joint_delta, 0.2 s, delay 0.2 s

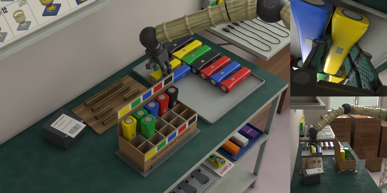R joints 104 31 40 55 -68 -80 -45, 921 -489 839, -18 -29 -94, 86 -51 -1, 39. Torso joints 604. Base. Camera 600 983 2108, 19 -70 -69, -97 -26 -1

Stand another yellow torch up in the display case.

R507507509509490493505494 B500500500
